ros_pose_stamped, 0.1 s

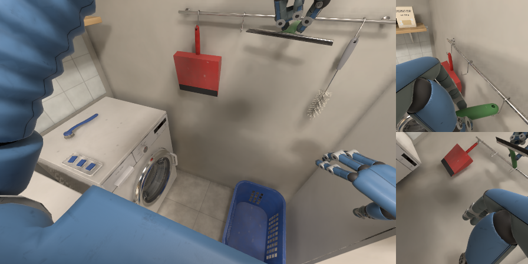R 535 -324 143, 56 7 -82, 57 69 45, 154, tips 26 -17 196, 37 167 198, 7 168 200, -22 168 194. L 791 -28 554, 52 -9 -85, -17 -98 -1, 11, tips 29 -47 198, 30 -95 200, 11 -72 101, -19 -69 90. Camera 97 25 657, 68 28 -68, 37 -93 -1
right_pose: {position: {x: 0.5346, y: -0.3238, z: 0.1435}, orientation: {x: 0.364, y: 0.883, z: 0.146, w: 0.259}}
right_gripper: {position: 0.1536}
right_thumb: {thumb_x: 0.0264, thumb_y: -0.0174, thumb_z: 0.1964}
right_index: {index_x: 0.0371, index_y: 0.1671, index_z: 0.1985}
right_middle: {middle_x: 0.0070, middle_y: 0.1679, middle_z: 0.1996}
right_ring: {ring_x: -0.0220, ring_y: 0.1685, ring_z: 0.1937}
left_pose: {position: {x: 0.7913, y: -0.0276, z: 0.5543}, orientation: {x: 0.959, y: -0.084, z: 0.270, w: 0.021}}
left_gripper: {position: 0.0105}
left_thumb: {thumb_x: 0.0286, thumb_y: -0.0474, thumb_z: 0.1978}
left_index: {index_x: 0.0304, index_y: -0.0952, index_z: 0.2000}
left_middle: {middle_x: 0.0110, middle_y: -0.0723, middle_z: 0.1011}
left_ring: {ring_x: -0.0186, ring_y: -0.0686, ring_z: 0.0896}

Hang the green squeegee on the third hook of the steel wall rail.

right_pose: {position: {x: 0.5344, y: -0.3235, z: 0.1436}, orientation: {x: 0.364, y: 0.883, z: 0.147, w: 0.259}}
right_thumb: {thumb_x: 0.0263, thumb_y: -0.0173, thumb_z: 0.1964}
right_index: {index_x: 0.0371, index_y: 0.1670, index_z: 0.1985}
right_ring: {ring_x: -0.0221, ring_y: 0.1684, ring_z: 0.1937}
left_pose: {position: {x: 0.7976, y: -0.0298, z: 0.5476}, orientation: {x: 0.958, y: -0.081, z: 0.276, w: 0.022}}
left_gripper: {position: 0.0000}
left_thumb: {thumb_x: 0.0331, thumb_y: -0.0754, thumb_z: 0.1889}
left_index: {index_x: 0.0341, index_y: -0.0689, index_z: 0.1905}
left_middle: {middle_x: 0.0110, middle_y: -0.0717, middle_z: 0.1013}
left_ring: {ring_x: -0.0185, ring_y: -0.0684, ring_z: 0.0897}
